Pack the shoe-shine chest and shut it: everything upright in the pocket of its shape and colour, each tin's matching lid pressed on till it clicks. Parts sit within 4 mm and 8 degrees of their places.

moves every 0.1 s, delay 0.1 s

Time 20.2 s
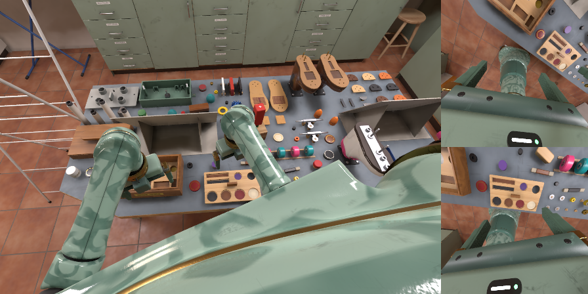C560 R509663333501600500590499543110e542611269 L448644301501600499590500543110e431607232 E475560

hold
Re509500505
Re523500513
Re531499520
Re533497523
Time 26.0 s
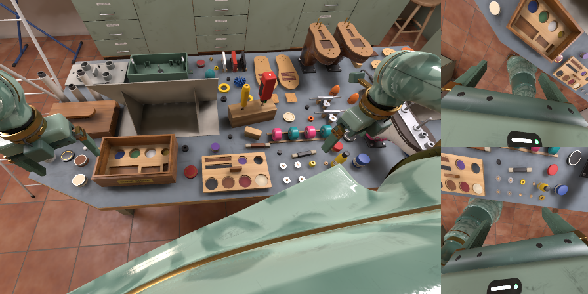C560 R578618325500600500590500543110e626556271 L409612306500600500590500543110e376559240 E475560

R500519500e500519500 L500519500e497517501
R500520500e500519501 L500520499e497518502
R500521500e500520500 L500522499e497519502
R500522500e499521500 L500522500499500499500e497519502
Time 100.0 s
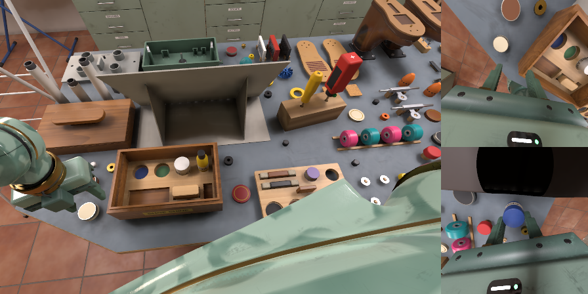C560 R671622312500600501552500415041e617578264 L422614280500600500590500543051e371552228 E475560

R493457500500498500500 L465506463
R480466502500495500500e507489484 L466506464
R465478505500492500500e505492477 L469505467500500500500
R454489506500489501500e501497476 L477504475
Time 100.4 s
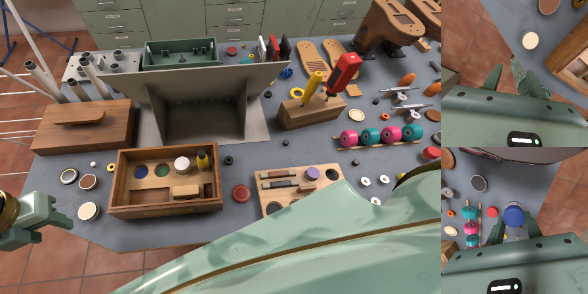C559 R662608313502600501558500419041e619574257 L408617265500600500590500543051e367549206 E475560

R447496507500488502500e499499478 L485503484
R444499507499487502500e499499482 L493501492
R444499507499487501500 L498500497
R444499507500487501500
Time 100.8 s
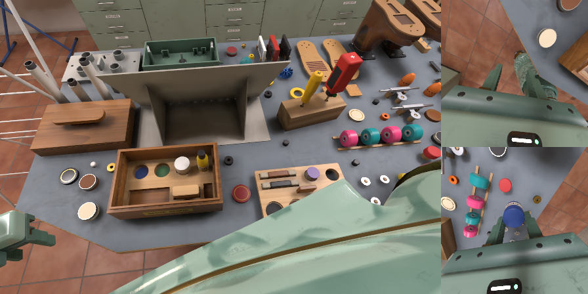C560 R639606315502600500573499431041e619574249 L403618260500600500590500543051e367547199 E475560

R444499507500487502500e501497496
R444499507500487502500e502497502
R444499508500487501500e504495506
R444499508500486501500e505494511
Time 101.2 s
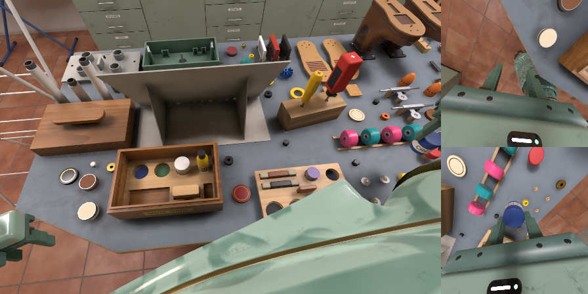C560 R615606318501600500585499447041e620572249 L403618260500600500590500543051e367547199 E475560

R444498507500487502500e505494516
R444498506500487502500e505493522
R444498506500487501500e506492527
R444498505500487501500e505491533
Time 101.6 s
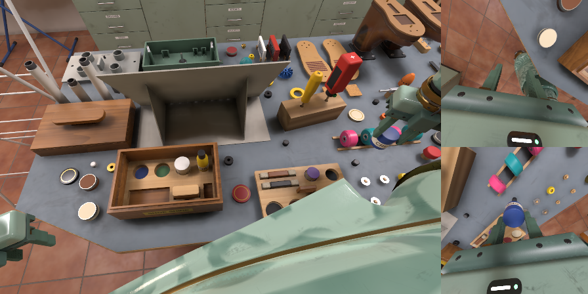C560 R591605321501600500594499465041e623569258 L403618260500600500590500543051e367547199 E475560

R444498504500487501500e503488540
R443498503500486501500e501485546
R444498502500486502500
R455498501500489502500
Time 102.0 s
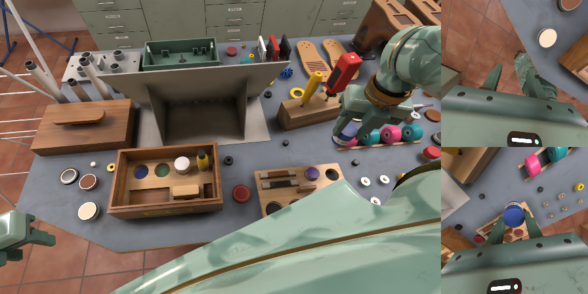C560 R567605322501600500599499484041e623562278 L403618260500600500590500543051e367547199 E475560

R467498501500492501500
R473499500500494501500
R475499500500495502500e492483528
R475499500500495502500e489496524
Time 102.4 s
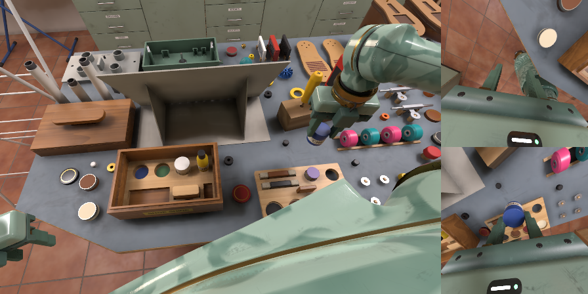C560 R555604322500600500600500494041e621552293 L403618260500600500590500543051e367547199 E475560

R474499500500494501500e483513523
R472498500500493500500
R471498500500493500500
R466499499500492501500
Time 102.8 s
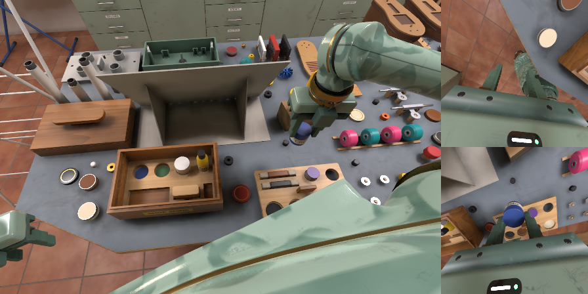C560 R543604322500600500600500504041e612560303 L403618260500600500590500543051e367547199 E475560

R457498497500490501500
R448497497500488500500e448525535
R444497496500487500500e443517535
R445497495500487501500
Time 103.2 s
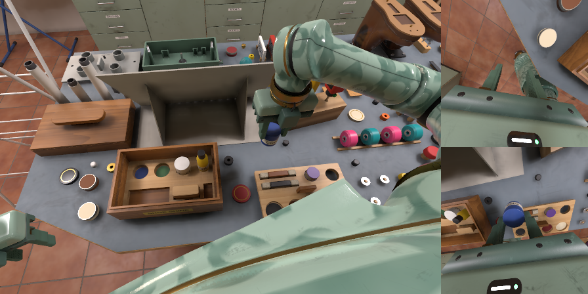C560 R522604320501600500598499521041e591570316 L404618260500600500590500543051e367547199 E475560

R446497493500487501500
R445498492500487501500
R445498492500487501500e446492520
R446498492500487501500e447488517
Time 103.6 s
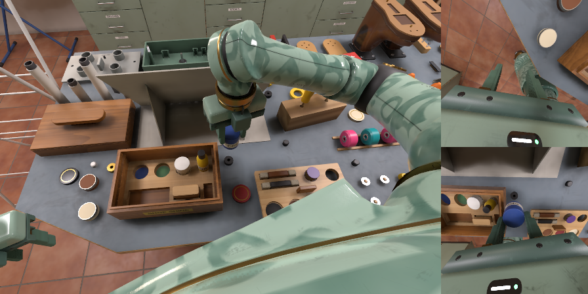C560 R498603317501600500592499540041e566569327 L404618260500600500590500543051e367547199 E475560

R446497493500487501500e446494509
R446497493500487501500e445501500
R446498492500487502500e447500496
R445498492500487502500e449496494
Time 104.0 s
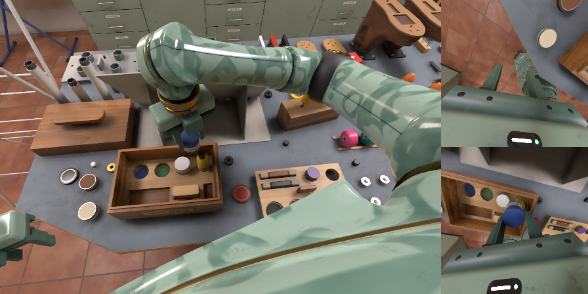C560 R474602314501600500582499557041e542567328 L404618260500600500590500543051e367547199 E475560

R445498493500487501500e448497489
R446498492499488501500e450501483
R450498492499489502500e454503479
R458498494500490502500e462502479
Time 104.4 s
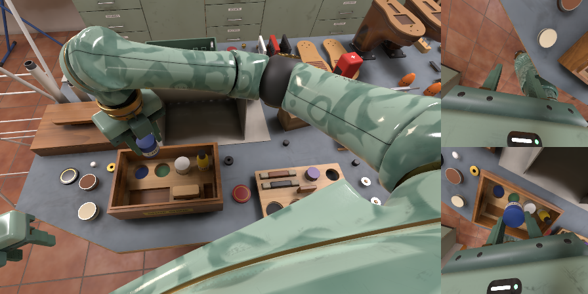C560 R451601310501600500570499571041e520566321 L404618260500600500590500543051e367547199 E475560

R471499496500493502500e474502484
R483500498499496501500e485502490
hold
R499500500500500501500
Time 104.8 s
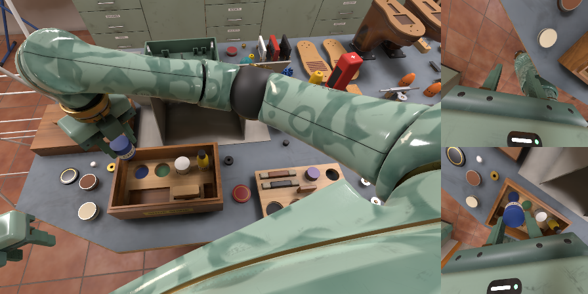C560 R443601309500600500564500577041e512566317 L404618260500600500590500543051e367547199 E475560

hold
hold
R500505500
R500513500
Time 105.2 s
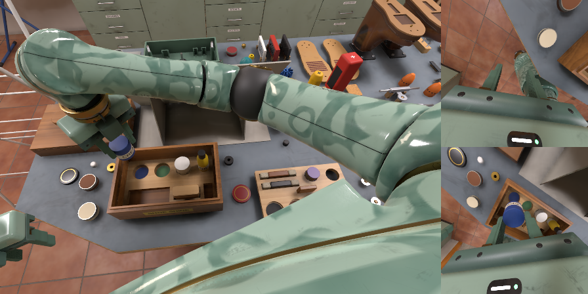C560 R443602309500600500565500576041e512567316 L404618260500600500590500543051e367547199 E475560

R500524499
R501534500
R501540500500500500500e504527482
R500540500e503525481
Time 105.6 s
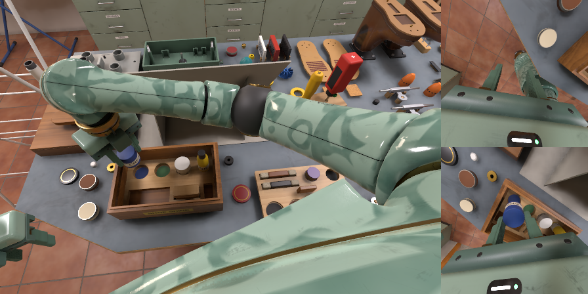C560 R443616309500600500565500576041e513576311 L403618260500600500590500543051e367547199 E475560

R500531499500500500500e502518487
R500520499e502510493
R500509500e501504497
R501503500
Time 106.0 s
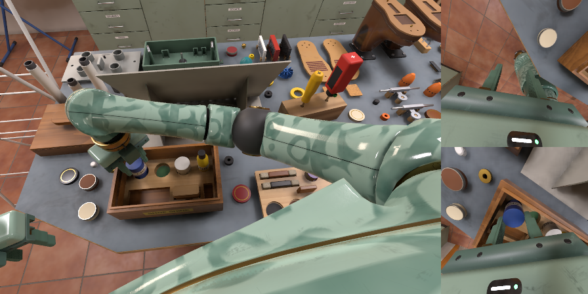C560 R443626309500600500565500576041e514581307 L404618260500600500590500543051e367547199 E475560

hold
hold
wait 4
R500500499
R500501499
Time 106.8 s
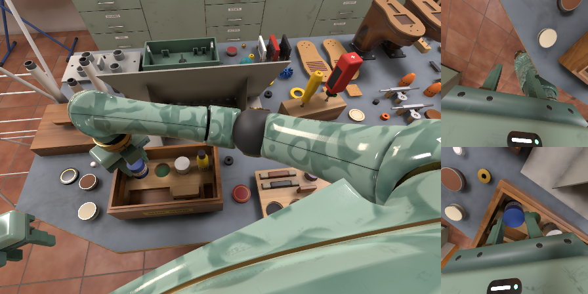C560 R443626309500600500565500576041e514581307 L404618260500600500590500543051e367547199 E475560

R500503499
R500504499
R500505499
R500505499
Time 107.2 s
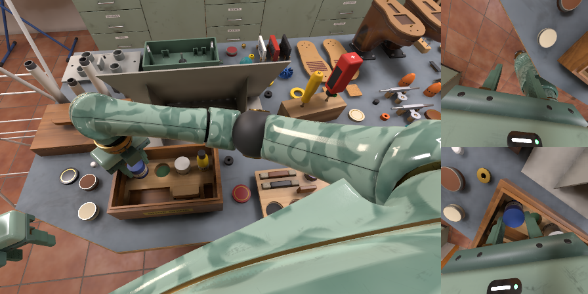C560 R443628309500600500565500576041e514582306 L404618260500600500590500543051e367547199 E475560

R501505500
R501505500
R500505500
R500504499
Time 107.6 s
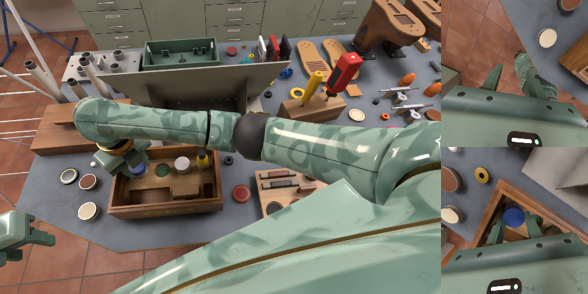C560 R443631309500600500565500576041e514583305 L404618260500600500590500543051e367547199 E475560

R500503499
hold
hold
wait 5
R501500500500500500510
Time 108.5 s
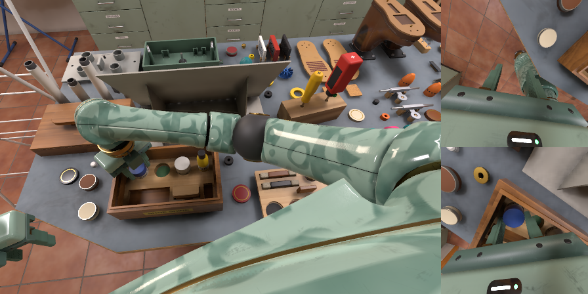C560 R443631309500600500564500576041e514583305 L404618260500600500590500543051e367547199 E475560

hold
hold
R500499500
hold
R500494500 L500498500
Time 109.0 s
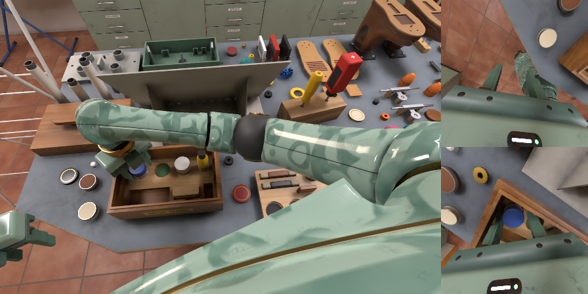C560 R443631309500600500564500576051e514583305 L404618260500600500590500543051e367547199 E475560

R500488499 L500495500
R500477500 L501494500
R501467500 L501494499
R506462500 L500495500
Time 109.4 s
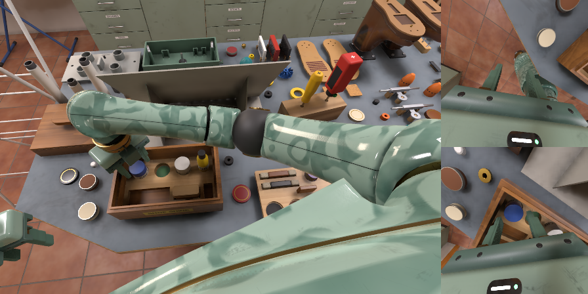C560 R443622309500600500565500576051e514580308 L404616260500600500590500543051e367546199 E475560

R512463501
R524468504
R537472505
R544474506e539476533
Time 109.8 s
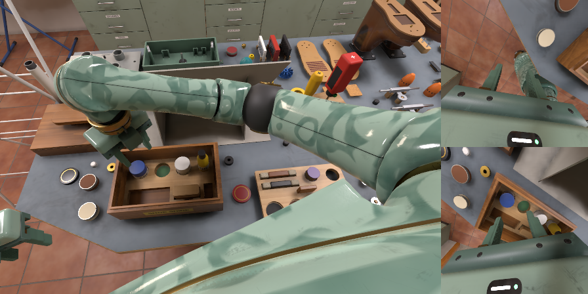C560 R453608310499600500565500576051e522572319 L404615261500600500590500543051e367546199 E475560

R546475506500499499500
R546475506
R546475506 L500500499
R546475506e541477516
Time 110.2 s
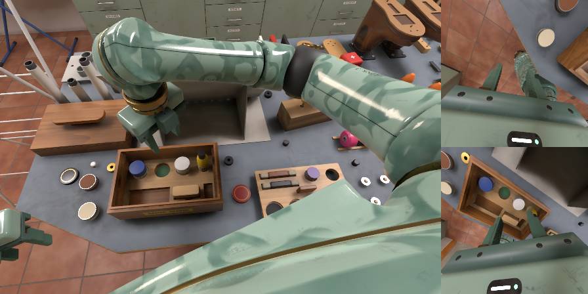C560 R472597313499600501564500577051e539561330 L404615260500600500590500543051e367546199 E475560

R546475506499499499500e542479512
R546474506e542478508
R545474506
R543476505
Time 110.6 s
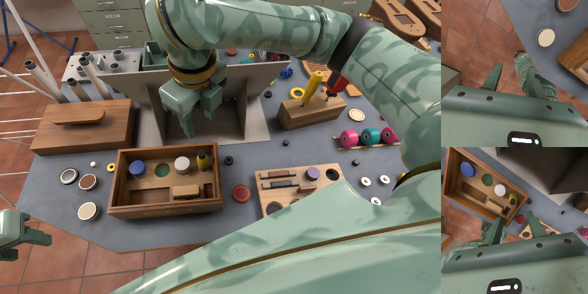C560 R491585316499600501563500578051e558552334 L403615260500600500590500543051e367546199 E475560

R539479505e540473499
R529484504e531478498
R519489503
R509494501
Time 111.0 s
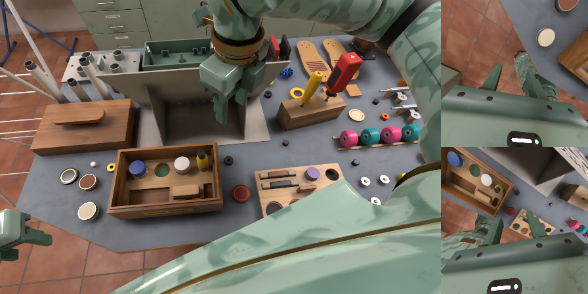C560 R504578318499600500563500578051e572543334 L403615260500600500590500543051e367546199 E475560

R503498500
hold
R500500500500499500500
hold
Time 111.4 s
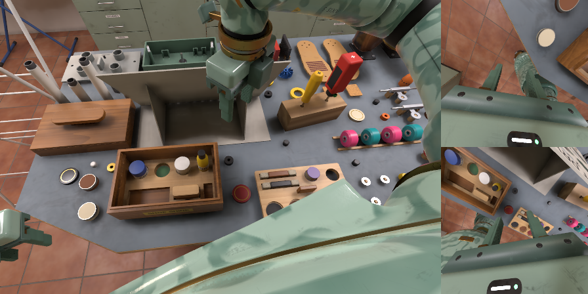C560 R505578318500600500563500578051e572543334 L403615260500600500590500543051e367546199 E475560

R500500500500500500500
hold
B499499504
B498496512
R501499499 B497492523
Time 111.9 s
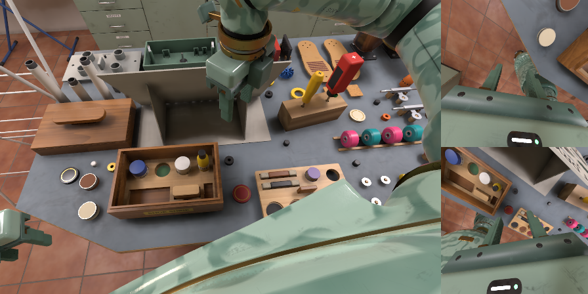C560 R505578318500600500563500578051e573543334 L404615260500600500590500543051e367546199 E475560

B496489533
B495486542
B494482551
B493480559
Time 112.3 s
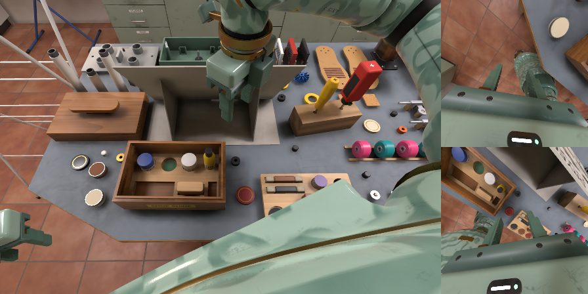C560 R505578318500600500563500578051e573543334 L404615260500600500590500543051e367546199 E475560

B492478565
B491476571
B491474575
B491473578
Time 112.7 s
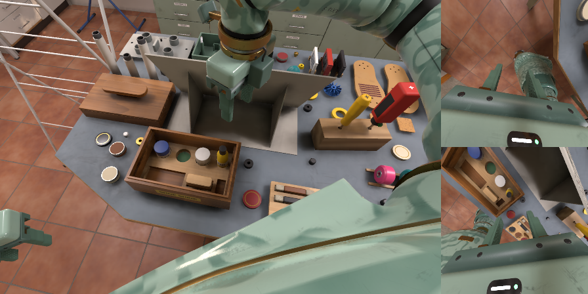C559 R505578318500600500563500578051e573543334 L404615260500600500590500543051e367546199 E475560

B491473579
B491473579
B491473577
B491474576
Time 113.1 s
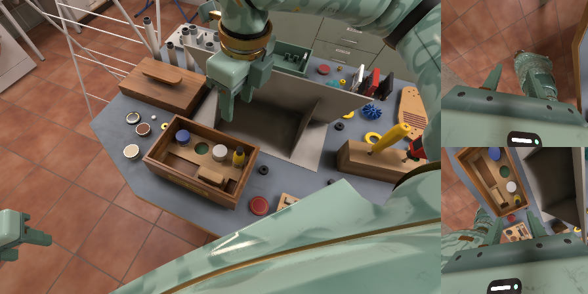C560 R505578318500600500563500578051e573543334 L404615260500600500590500543051e367546199 E475560

B492476572
B492477566
B493480559
B494483552
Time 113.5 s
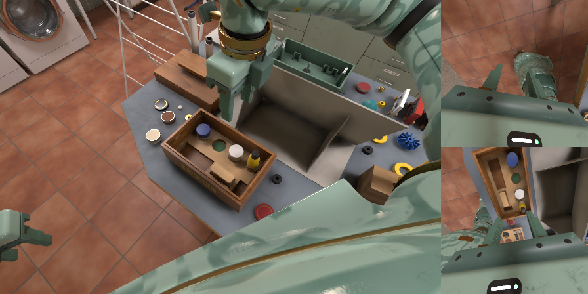C560 R505578318500600500563500578051e572543334 L403615260500600500590500543051e367546199 E475560

B495485543
B495488534
B496492524
B498496513
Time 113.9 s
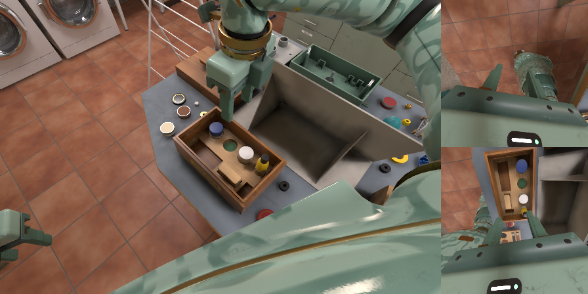C560 R505578318500600500563500578051e572543334 L403615260500600500590500543051e366546199 E475560

hold
hold
hold
hold
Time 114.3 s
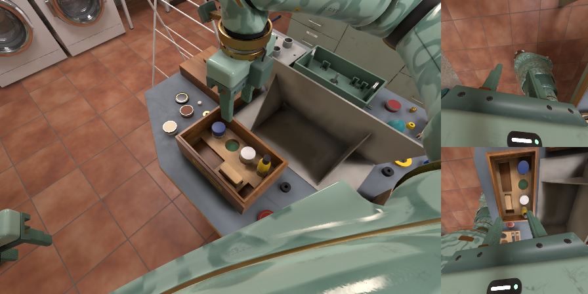C560 R505578318500600500563500578051e573543334 L404615260500600500590500543051e367546199 E475560

E499500
E486498
E458493
E426488
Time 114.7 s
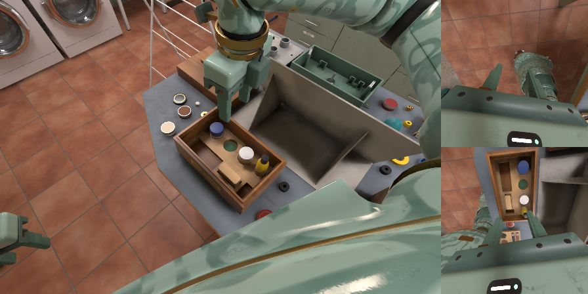C559 R500578318500600500558500581051e567543338 L402615255500600500588500548051e369546191 E472559

E402485
E397484
E412486
E444491
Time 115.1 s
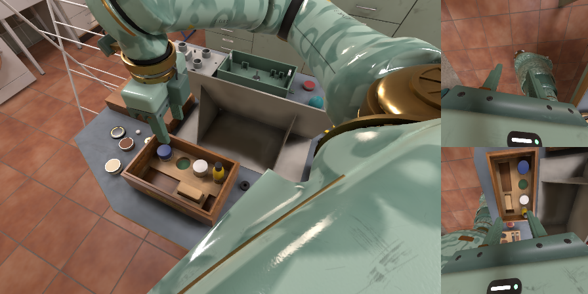C555 R466579311500600500521500598051e519544355 L401617213500600500561500579051e397547142 E448555

hold
hold
hold
hold
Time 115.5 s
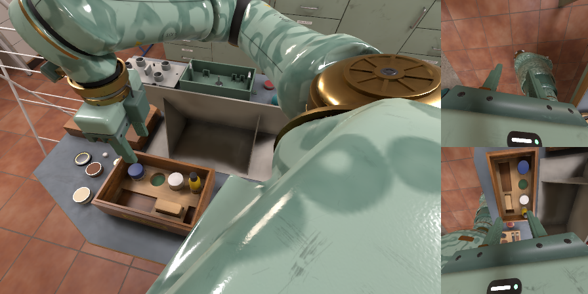C554 R458579307500600500511500599051e507544356 L404617204500600500553500585051e406547132 E443554

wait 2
R501493500
R502486501
R507478507
R514474515e522473507
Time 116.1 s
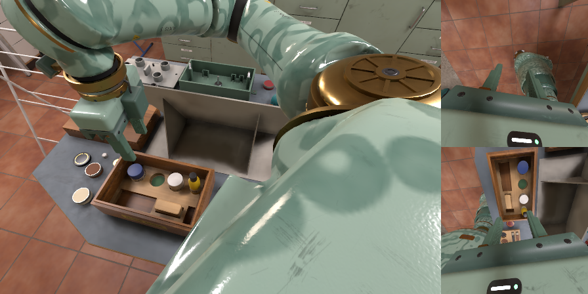C554 R459575307500600500511500599051e508539357 L404617204500600500553500585051e406547132 E443554

R523479526e538480509
R531487535500500500503
R535491539e558492504
R536492540
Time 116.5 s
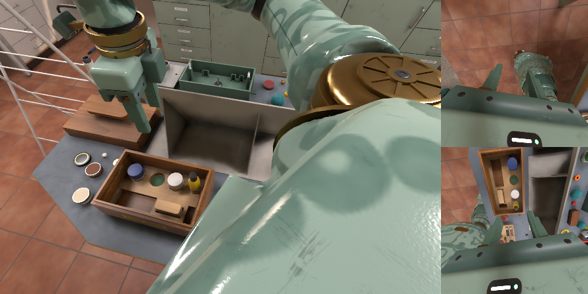C554 R469567320499600500511500599054e529533361 L404617204500600500553500585051e406547132 E443554

R536494539
R536497539
R535501540
R535506540
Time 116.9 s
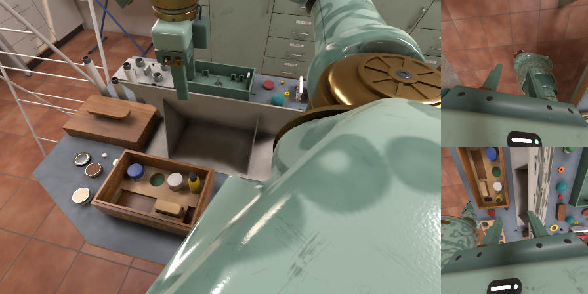C554 R485565337499600499511501599054e553533357 L404617204500600500553500585051e406547132 E443554

R535511539
R535515538501500499503
R534519537
R532522536
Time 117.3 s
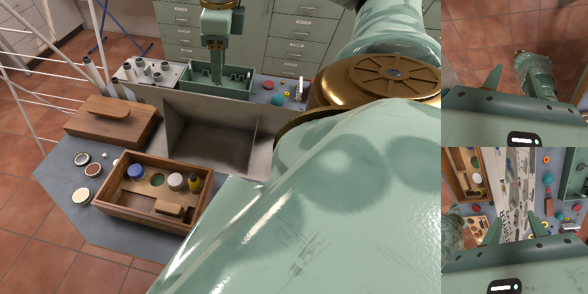C554 R499570354499600500511500599057e572532349 L404617204500600500553500585051e406547132 E443554

R531525535
R530528534e519502486
R529530533e515503488
R529531533e511504491
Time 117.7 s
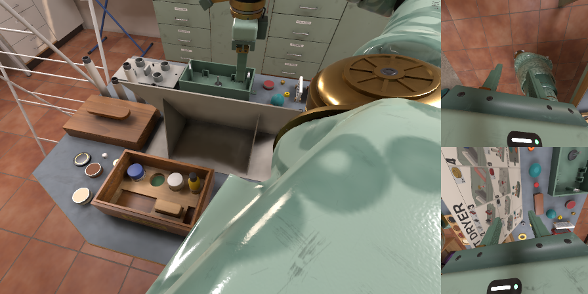C554 R513582369500600500511500599057e580532343 L403617204500600500553500585051e406548132 E443554

R528532532
R527533531
R525536527
R521539524
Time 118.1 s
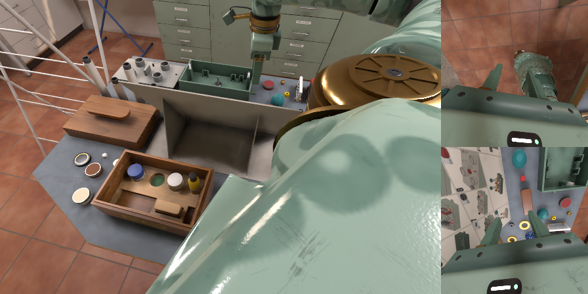C554 R525596383500600500511500599057e582533341 L403617204500600500553500585051e406547132 E443554

R515542518
R511543513
R506544507
R502543503
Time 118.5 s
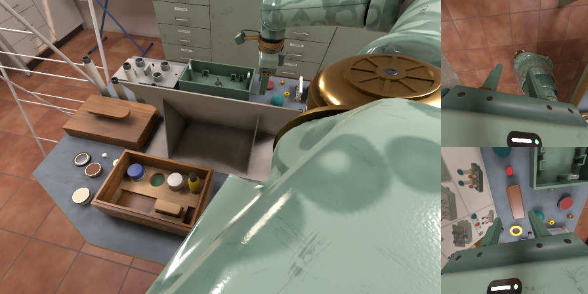C554 R531615390500600500511500599057e579535344 L404617204500600500553500585051e406547132 E443554

R500533501
R499523500
R500512499
hold
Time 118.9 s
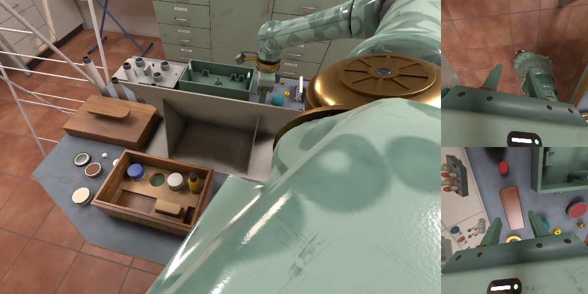C554 R531628391500600500511500599057e575536347 L404617204500600500553500585051e406547132 E443554

R500500499
hold
hold
R499503499
R498507499499501500500
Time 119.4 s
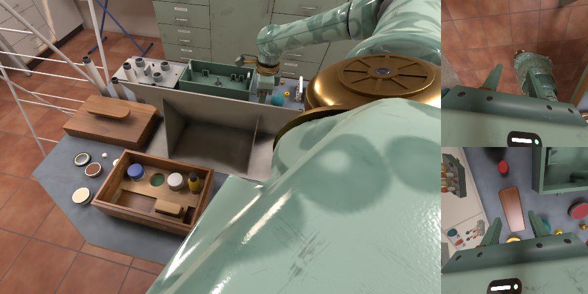C554 R531628391500600501511499599057e575536347 L403617204500600500553500585051e406547132 E443554

R499513499
R499516499
R500514500
R500510500
